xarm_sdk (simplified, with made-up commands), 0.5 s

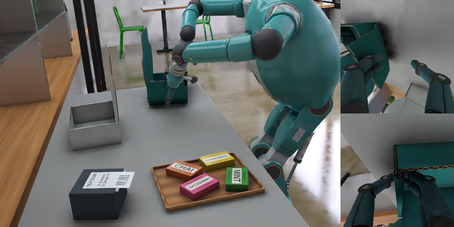R 481 -120 29, 31 4 -95, 1 100 5, 4, tips 0 -11 144, 12 10 145, -12 10 145. L 500 253 86, 26 -56 -79, 20 83 -53, 59, tips 0 39 145, 12 -37 146, -12 -38 146. Base. Camera 443 1693 550, 4 -93 -35, -100 -1 -8
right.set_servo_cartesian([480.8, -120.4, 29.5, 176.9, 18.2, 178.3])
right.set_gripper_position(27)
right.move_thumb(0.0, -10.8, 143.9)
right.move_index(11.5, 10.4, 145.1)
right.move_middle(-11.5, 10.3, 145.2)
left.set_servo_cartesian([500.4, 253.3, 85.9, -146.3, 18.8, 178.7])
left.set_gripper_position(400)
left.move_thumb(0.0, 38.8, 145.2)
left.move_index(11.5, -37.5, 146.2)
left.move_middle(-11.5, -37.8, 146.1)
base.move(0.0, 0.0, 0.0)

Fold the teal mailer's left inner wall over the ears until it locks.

right.set_servo_cartesian([481.0, -120.2, 28.6, 176.9, 18.2, 178.3])
right.set_gripper_position(0)
right.move_thumb(0.0, 2.3, 137.8)
right.move_index(11.5, -0.6, 140.3)
right.move_middle(-11.5, -0.6, 140.4)
left.set_servo_cartesian([498.4, 159.7, 122.0, -145.8, 18.9, 178.9])
left.set_gripper_position(404)
left.move_thumb(0.0, 39.1, 145.2)
left.move_index(11.5, -37.8, 146.2)
left.move_middle(-11.5, -38.2, 146.2)
base.move(-0.1, 0.0, 0.0)
